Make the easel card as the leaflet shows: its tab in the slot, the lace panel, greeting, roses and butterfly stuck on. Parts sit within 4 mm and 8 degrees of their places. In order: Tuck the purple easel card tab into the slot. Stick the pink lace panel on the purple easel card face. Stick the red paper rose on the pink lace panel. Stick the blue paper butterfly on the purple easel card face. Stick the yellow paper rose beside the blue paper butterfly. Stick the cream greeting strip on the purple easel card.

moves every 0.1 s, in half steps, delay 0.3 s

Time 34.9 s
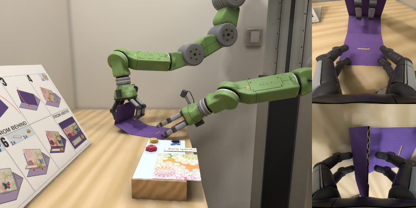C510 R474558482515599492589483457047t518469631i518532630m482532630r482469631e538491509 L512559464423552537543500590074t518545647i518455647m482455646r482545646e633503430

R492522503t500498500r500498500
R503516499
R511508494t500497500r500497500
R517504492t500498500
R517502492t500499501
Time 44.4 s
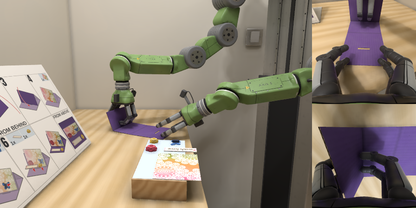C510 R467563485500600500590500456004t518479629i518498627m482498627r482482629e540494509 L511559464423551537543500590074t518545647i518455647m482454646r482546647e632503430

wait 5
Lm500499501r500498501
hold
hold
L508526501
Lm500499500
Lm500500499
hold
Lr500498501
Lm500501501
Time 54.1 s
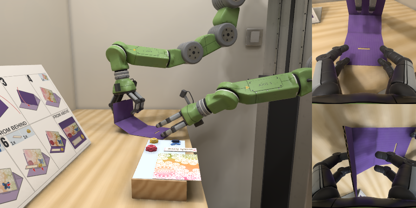C510 R473552482515598492589483457047t518468631i518532631m482532631r482468631e537489509 L511559464423551537543500590074t518545647i518455647m482454647r482545647e632503430

R497526501491500485500 Lr500490500
R500520500494500489500
R504514500496502494500
R505500498
R508492497500500500500
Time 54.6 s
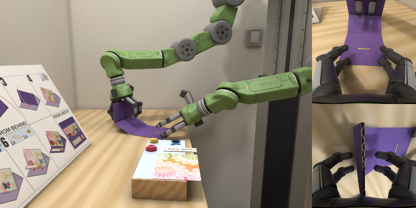C510 R472558483526596487586471459047t518468631i518532631m482532631r482468631e530486509 L511559464423551537543500590074t518545647i518455647m482455647r482545646e632502430

R509486495503498503500 Lr500489500
R511488494504500506500
R514490493504500511500
R514492493506500511500
R511496494
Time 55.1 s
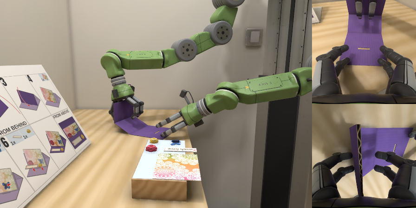C510 R474557482526596487586471458047t518468631i518532631m482532631r482468631e531487509 L511559464423551537543500590074t518545647i518455647m482455647r482545647e632502430

hold
R498500499500500500500 Lm500510499
Rr500501500
R501500498t500498503i500503504m500503504r500497504
R511496496502500505500t500494508i500509511m500509511r500491511 Lm500508500
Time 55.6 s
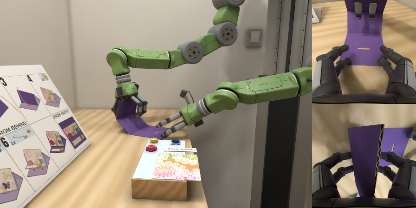C510 R476555481520597490588478457047t518468631i518532631m482532631r482468631e537489509 L511559464423551537543500590074t518545647i518455647m482455647r482545646e632503430

R521492492504500511500t500488515i500513515m500513515r500487515 Lr500489500
R527486488t500481513i500517512m500517512r500484512
R525480487t500483508r500489506 Lm500507501
R521478487t500490502r500494502 Lm500506501
R520478489t500487499r500501500
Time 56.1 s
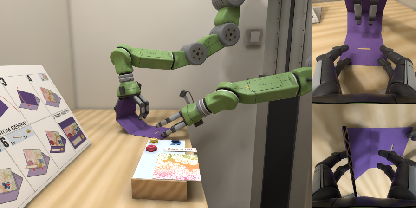C510 R479554480515598492589483457068t518459642i518543643m482543643r482457643e541491509 L511559464423552537543500590074t518545647i518455647m482457646r482545646e632503430

R520476489t500496499r500501500
R523476488498500495500t500510500i500486500m500486500r500515500 Lm500505500
R523478488498500490500t500508500i500500499m500500499r500499500
R520480489495500487500i500502500m500502500r500499500
R520482489492500483500r500494500
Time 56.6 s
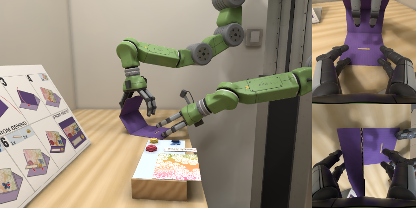C510 R485548477515598492589483457096t518440647i518552647m482552647r482448646e547491509 L511559464423551537543500590074t518545647i518455647m482457647r482545646e632502430

R520484489490500478500r500497500 Lm500504501
R519484491488500473500r500499500
R516484494487500470500t500501500
R511486496485500470500r500501500 Lm500503501
R504488495486500472500t500502500r500502500
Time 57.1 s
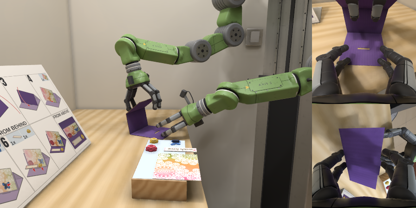C510 R491543474529595485585467459089t518447647i518552647m482552647r482446647e545488509 L511559464423551537543500590074t518545647i518455647m482456646r482545646e632502430

R501492498490500483500
Lr500490500
Lm500502500
Rt500502500r500502500
R501502498t500501500i500499499m500498499r500503500
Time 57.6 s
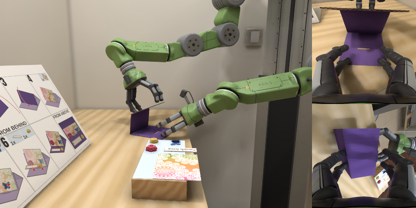C510 R493539473548584476576446463089t518447646i518552647m482552647r482447647e537481509 L511559464423552537543500590074t518545647i518455647m482456647r482545646e632502430

R501504498501500503500i500493499m500493499r500509500
R503506499504500506500t500499500i500489495m500489495r500507498 Lm500502501r500491501
R500506500i500488492m500487491r500499500 Lm500501501
R496504500t500499500i500487486m500487485
R496506500501500503500t500508500i500490498m500490498r500512500
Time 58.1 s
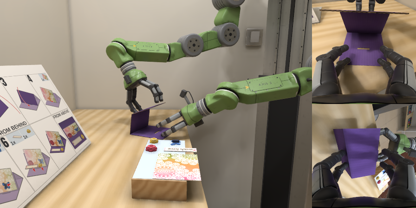C510 R494540473547585476576447463084t518448646i518548646m482548646r482450646e537482509 L511559464423551537543500590074t518545647i518455647m482456646r482544646e632502430

R497510501503500508500i500496504m500497505r500515500 Lr500492500
R500516500507500514500t500510500i500497504m500498505r500517499
R501520498509500519500t500506500i500497498m500497498r500511497 Lm500501500
R503524497512500523500t500504500i500496495m500496495r500508496 Lr500493500
R503526499513500525500t500503500i500497495m500497495r500505496
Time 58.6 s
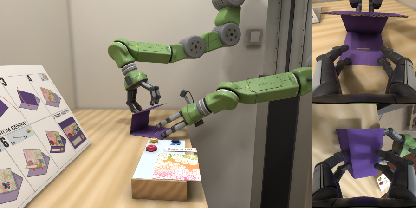C510 R493542473542588479579452462064t518454646i518534641m482534641r482458646e539484509 L512559464423552537543500590074t518545647i518455647m482456647r482544647e632502430

R500528500513500525500t500503500m500498497r500503497 Lm500500501
R498528499513500525500i500499497m500499497r500501497
R497530501512500523500t500502500i500499498
R497530501509500519500i500499498m500500498r500501498 Lr500494500
R497526501508500517500t500501500
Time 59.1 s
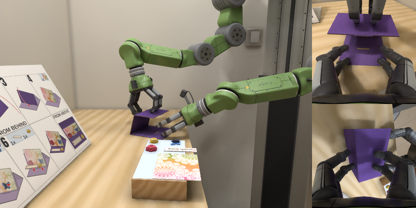C510 R493548473523597488587475458052t518461646i518529635m482528635r482469641e549491509 L511559464423551537543500590074t518545647i518455647m482456647r482544647e632503430

R498520499508500517500 Lm500499500
R498512499
Lr500495500
hold
hold
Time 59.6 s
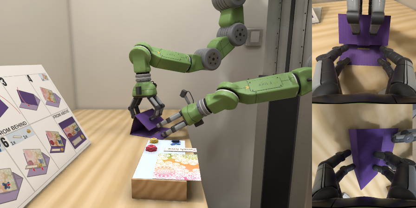C510 R492554473506600497590493456050t518462646i518528633m482528633r482470639e556496510 L511559464423551537543500590074t518545647i518455647m482456647r482544647e632502430

hold
hold
Lr500496500
Lm500498500
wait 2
Lm500498501
Lr500497501
hold
R501504498502500505500
R504508495506500511500 Lm500497501
R509514495506500511500
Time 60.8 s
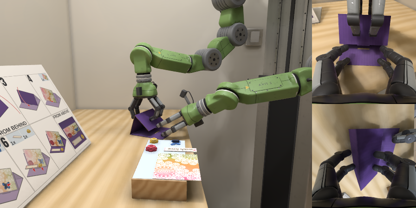C510 R492555473506600497590493456050t518462646i518528633m482528633r482470639e557497510 L511559464423551537543500590074t518545647i518455647m482456646r482544646e632503430

R509520495
R506522496 Lr500497501
R503520497
R501516498r500501500 Lm500496500r500498500
R500516500 Lr500498500
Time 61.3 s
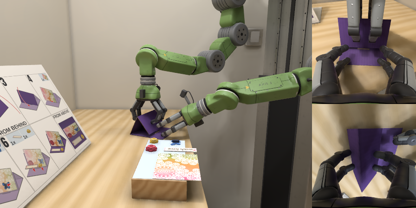C510 R494557473500600500590500456050t518462646i518529633m482528633r482469639e560498510 L511559464422551537543500590074t518545647i518455647m482456647r482544647e632503430

R499518502 Lr500499500
R497518503
R497518503
R497518503 Lr500500501
Rm500497500
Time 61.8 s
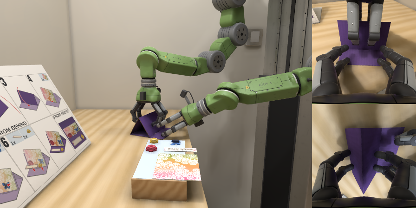C510 R494559472499600499590501456053t518461646i518530633m482530633r482466638e561499510 L512559464422551537543500590074t518545647i518455647m482455647r482544647e632503430

hold
Rm500496500 Lr500501500
hold
Lm500496500
R499514502 Lr500501500
R504510502 Lr500502501
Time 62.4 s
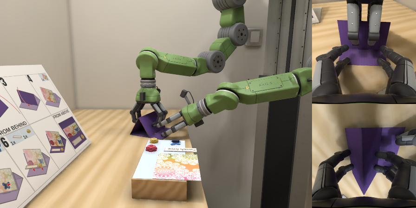C510 R493559472499600499590500456054t518461646i518532633m482531633r482466638e560499510 L512559464422551537543500590074t518545647i518455647m482455647r482544647e632503430

R506510501
R507512499
R504514500m500498500
R501516503i500498500r500505499
R498518504
